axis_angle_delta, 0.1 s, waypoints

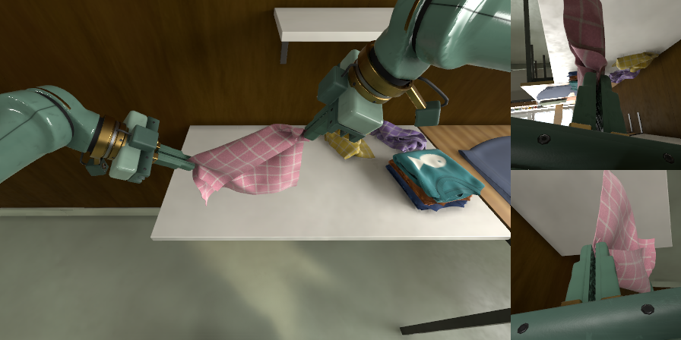R 478 -101 1058, 35 33 -88, -93 20 -30, 3. L 471 138 982, 25 -70 -67, 95 5 30, 3. Base. Head 0 48. Camera 184 0 1280, 67 0 -74, 0 -100 0

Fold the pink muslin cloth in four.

right position: -1.1 0.2 0.3; rotation: -0.32 0.01 -0.95 3.2; gripper: 0.0
left position: -0.1 0.1 -0.9; rotation: -0.55 -0.13 -0.82 3.6; gripper: 0.0
base: 0.0 0.1 0.0
head: -0.2 0.0
